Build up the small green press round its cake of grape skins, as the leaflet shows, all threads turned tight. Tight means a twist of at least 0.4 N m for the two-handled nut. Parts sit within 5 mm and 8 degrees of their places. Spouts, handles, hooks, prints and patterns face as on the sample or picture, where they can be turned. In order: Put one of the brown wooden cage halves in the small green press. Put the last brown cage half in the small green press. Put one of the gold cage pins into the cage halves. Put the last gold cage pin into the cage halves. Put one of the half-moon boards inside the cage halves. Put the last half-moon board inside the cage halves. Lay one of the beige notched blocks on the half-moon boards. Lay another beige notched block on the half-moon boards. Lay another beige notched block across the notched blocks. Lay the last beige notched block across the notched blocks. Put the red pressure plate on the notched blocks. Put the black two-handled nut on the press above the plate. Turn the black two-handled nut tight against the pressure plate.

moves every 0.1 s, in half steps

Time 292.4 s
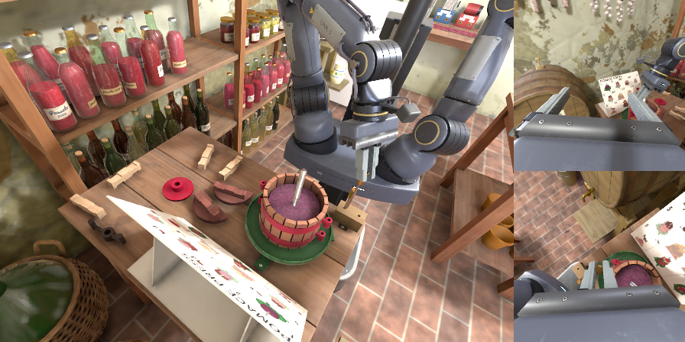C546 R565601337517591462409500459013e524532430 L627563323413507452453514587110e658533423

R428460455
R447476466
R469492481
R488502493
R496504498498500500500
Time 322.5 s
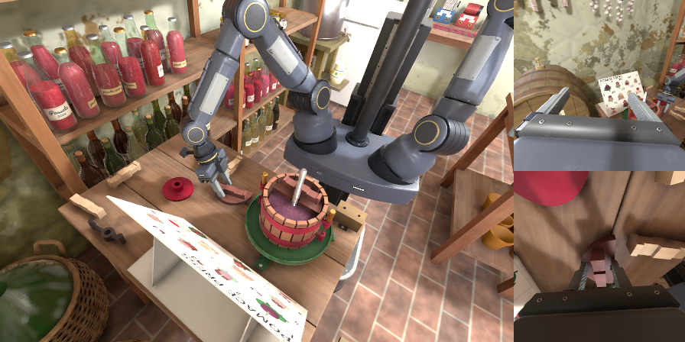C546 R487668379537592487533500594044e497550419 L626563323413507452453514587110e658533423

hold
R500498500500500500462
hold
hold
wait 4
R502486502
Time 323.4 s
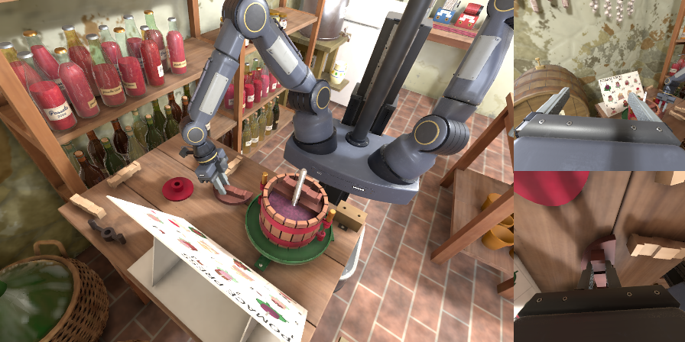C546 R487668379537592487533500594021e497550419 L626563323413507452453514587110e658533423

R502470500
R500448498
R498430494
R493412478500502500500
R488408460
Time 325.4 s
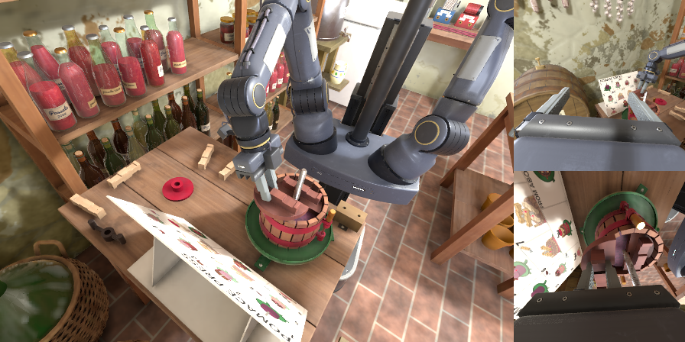C546 R519619338532592478557500582021e520535419 L626563323413507452453514587110e658533423

R553508516
R528508509
R514506505
R504504504
hold
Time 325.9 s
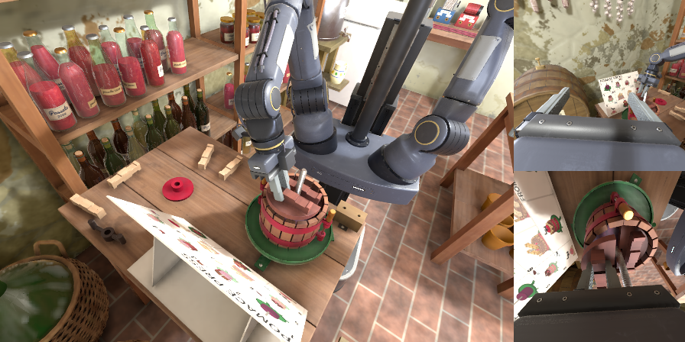C546 R524621339533592478557500582021e522534421 L626563323413507452453514587110e658533423

hold
hold
R506504510500502500500
R513512517
R513518517
R508522512
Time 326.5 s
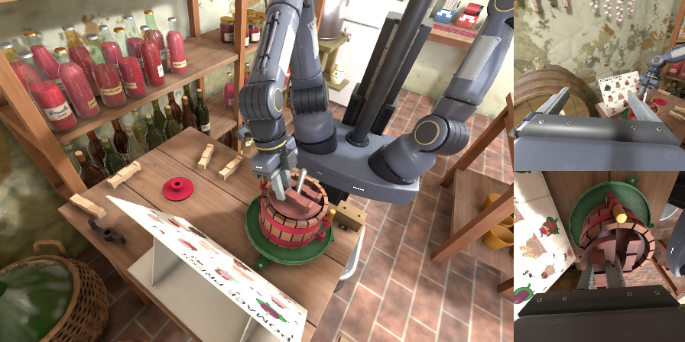C546 R526624342532592478558499581021e522534423 L626563323413507452453514587110e658533423

R504524506
R502528504
R500526502
R500524504
R500520502
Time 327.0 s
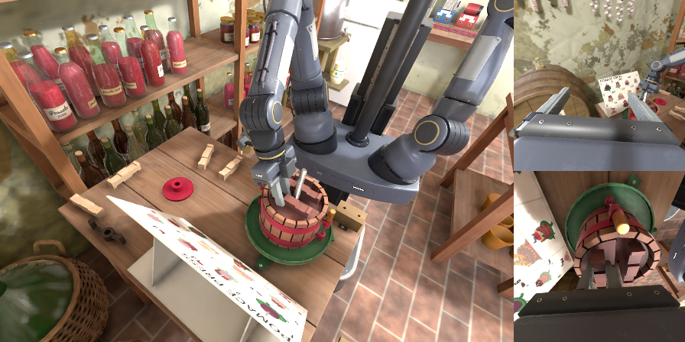C546 R526631343532592478558499581021e521535420 L626563323413507452453514587110e658533423

R500514502
hold
hold
R502502502500500502510
R502502502500500502509
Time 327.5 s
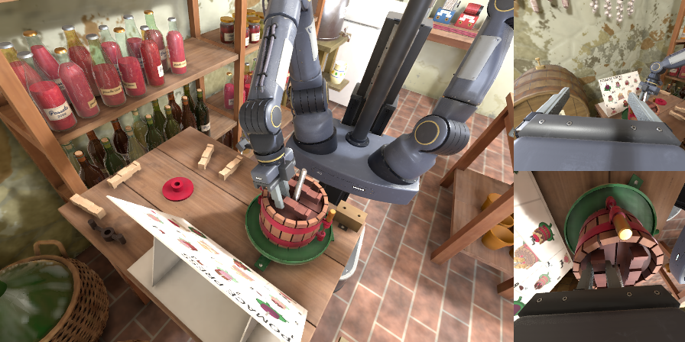C546 R526633342532592477558500581021e521535419 L626563323413507452453514587110e658533423

hold
hold
hold
hold
hold
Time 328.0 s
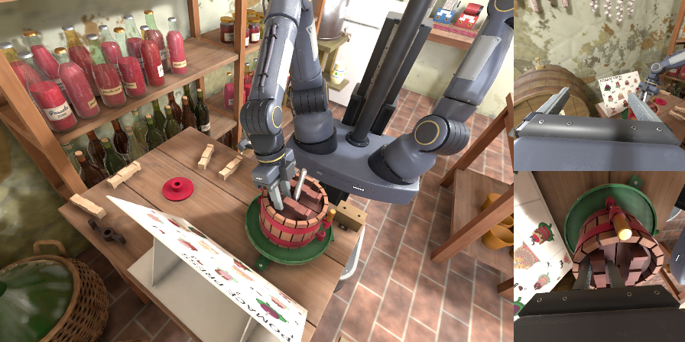C546 R527633343532592477558500581030e521535419 L626563323413507452453514587110e658533423

hold
R494480506
R486460511
R481444513
R473438513500496502506
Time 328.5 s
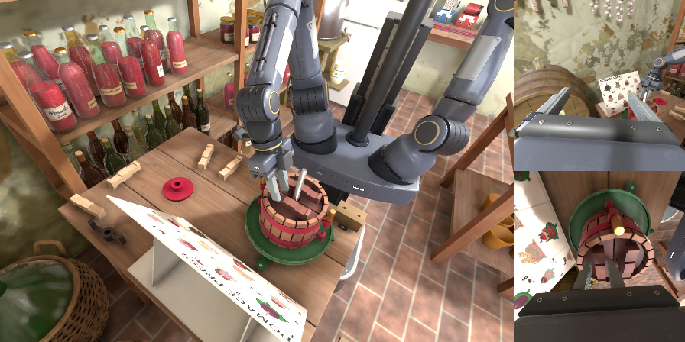C546 R523624344531592477558500582030e522534424 L626563323413507452453514587110e658533423

R457448514498488508500
R438466513498480512500
R421482515499474516500
R411494518499470518500
R407504522499468520500
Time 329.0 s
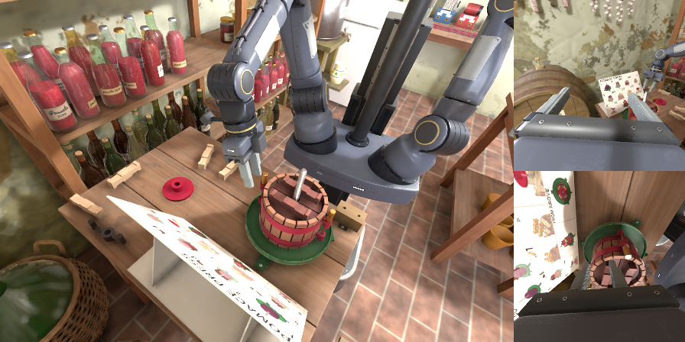C546 R504618348524595482539508592036e520534426 L626563323413507452453514587110e658533423

R409508524499468520500
R409512526497468520500
R411514528497468520500
R413516530499468520500
R413518532499468522500
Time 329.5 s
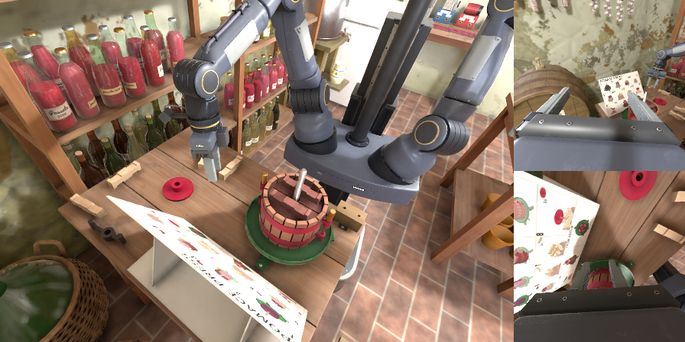C546 R480622355511598485508514599036e515536424 L626563323413507452453514587110e658533423

R413520534497468522500
R415522538497468520500
R418522539499468520500
R418524539499468520500
R420524541497468520500
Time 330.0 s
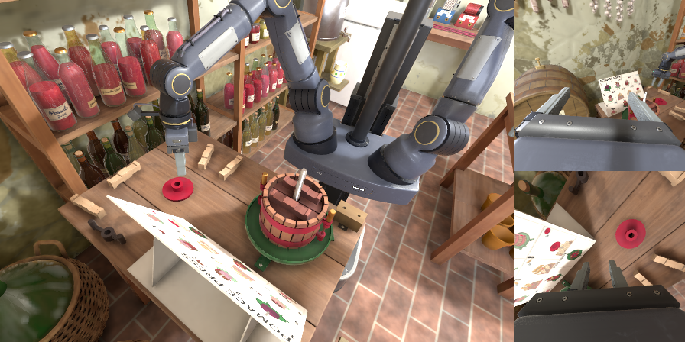C546 R458628364498599484476515596036e510539425 L626563323413507452453514587110e658533423

R422524543497468520500
R422526547497468522500
R426528547499468522500
R426528551499468520500
R428528551497470520500
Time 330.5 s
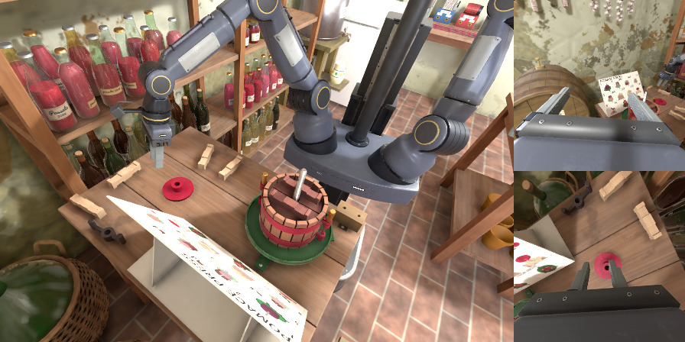C546 R439635375486597480449511586036e504543428 L626563323413507452453514587110e658533423

R430532555497470520500
R432534557499468520500
R428536561499466522500
R430536561497468522500
R435542565497468520500
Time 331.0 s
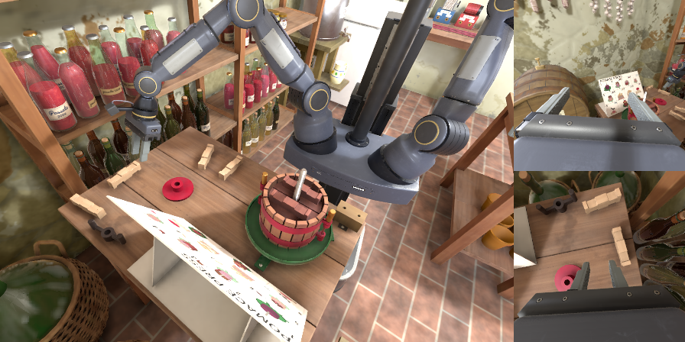C546 R418646391475592471424500565036e495549435 L626563323413507452453514587110e658533423

R439544563497470520500
R452542552499474516500
R467534535498482512500
R483526521500490506500
R494516510500496504500
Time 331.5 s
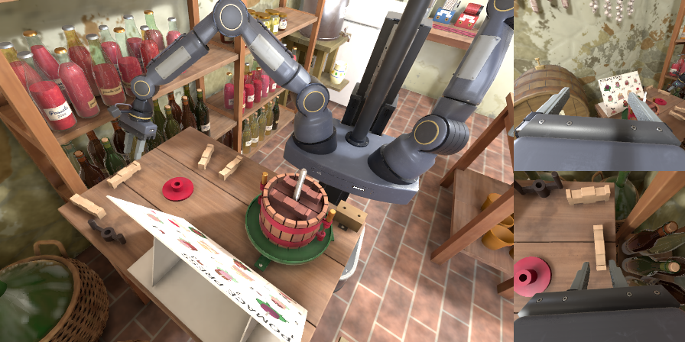C546 R408656401471589465415492551036e486559443 L626563323413507452453514587110e658533423

R500508502
hold
hold
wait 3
R504498500
hold
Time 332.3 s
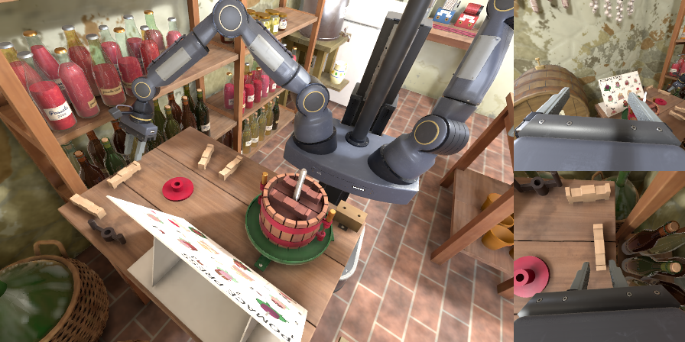C546 R408657402470589465415492551036e486559443 L626563323413507452453514587110e658533423

hold
R502496500
hold
R502500498
R496516492
R489530486
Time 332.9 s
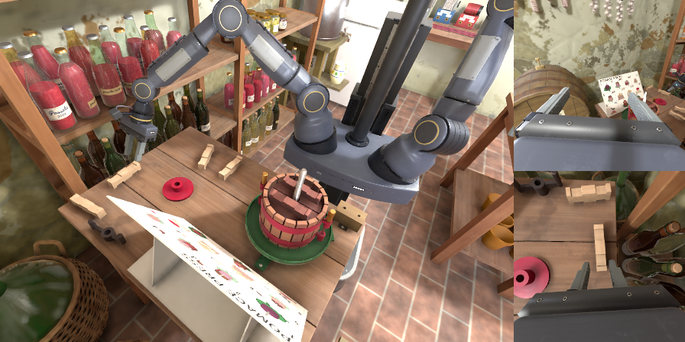C546 R408658401470589465415492551036e485560443 L626563323413507452453514587110e658533423

R487540485
R487538485
R489536486
R492530488
R496518492
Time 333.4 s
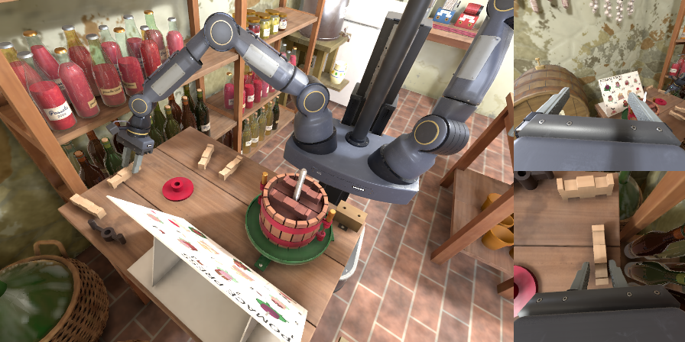C546 R404668397471589465415492551036e480568440 L626563323413507452453514587110e658533423

hold
hold
R502496502500500500464
hold
R502498500
hold
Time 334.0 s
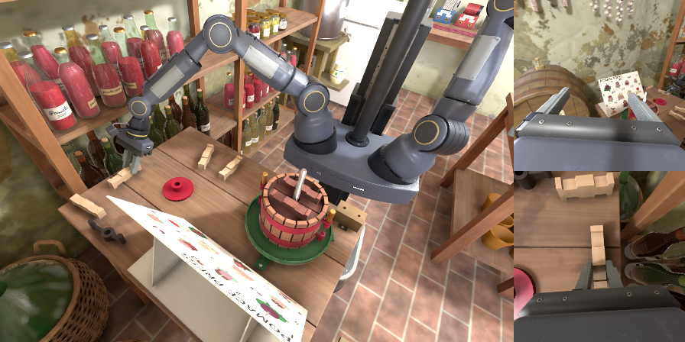C546 R404668396470589465415492551023e479569440 L626563323413507452453514587110e658533423

hold
hold
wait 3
R502490500
R506480498
R514462491
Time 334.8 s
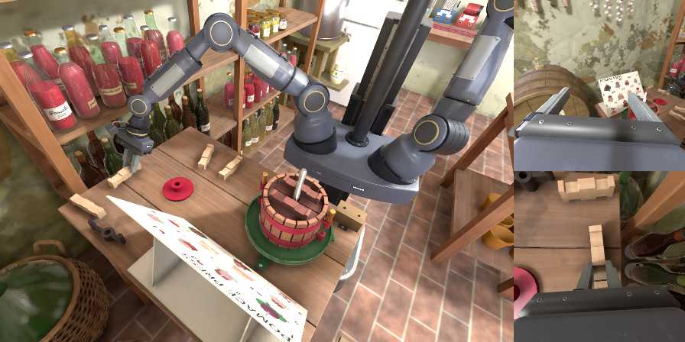C546 R405666396471589465415492551022e480567439 L626563323413507452453514587110e658533423

R525448483
R543436466
R560432453498502498500
R574432447
R580438449
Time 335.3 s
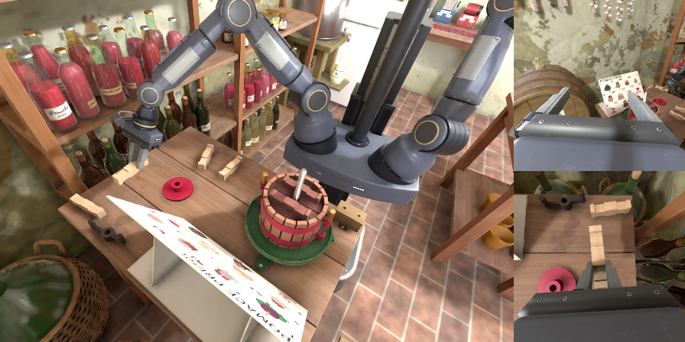C546 R419650386471589465415493552022e490554437 L626563323413507452453514587110e658533423

R582444449500502498500
R584446448
R584450452
R588452452498500498500
R592452454498502498500
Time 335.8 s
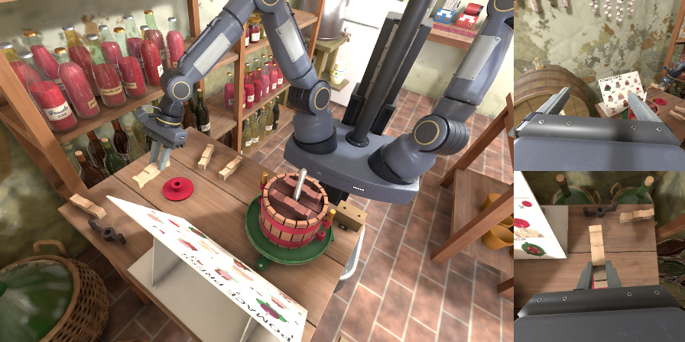C546 R441637373471589464416494553022e506541435 L626563323413507452453514587110e658533423

R590456458
R593458462500502498500
R595458464498502496500
R599458466
R599462468
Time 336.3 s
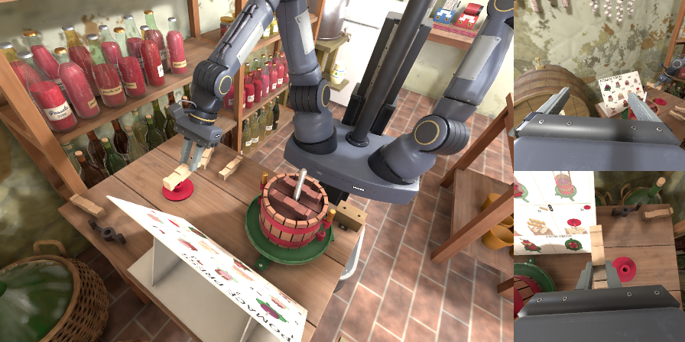C546 R466626363472589464416496555022e519533439 L626563323413507452453514587110e658533423

R601464470500502498500
R601466474
R603468478498502496500
R605470480
R605472484498502498500
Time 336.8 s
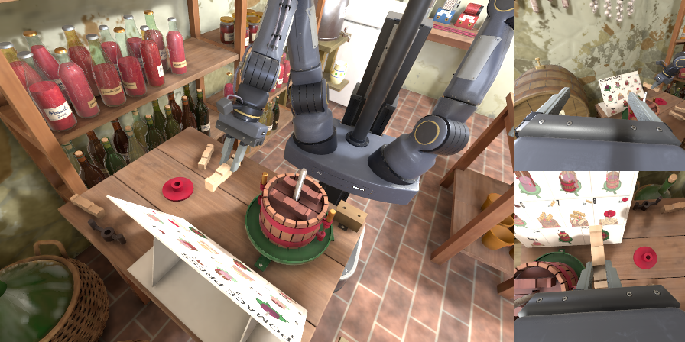C546 R493618357473589464417498556022e525531446 L626563323413507452453514587110e658533423

R606476488498502498500
R606480490
R606486494500502496500
R606496496
R598506498500502498500
